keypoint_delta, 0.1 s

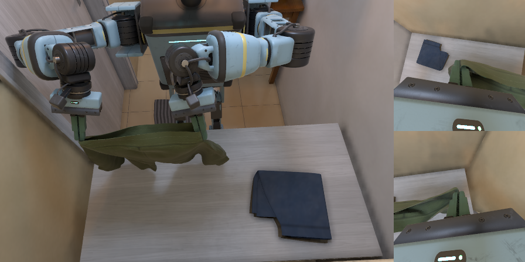R -336 618 316, -18 82 -54, -97 -24 -4, 3. L -6 631 318, 22 82 -53, -97 23 -4, 2. Base. Camera 1153, -3 89 46, 100 3 0

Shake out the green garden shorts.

R502472472504501501495499501 L501472473505499501496501501 B500500500
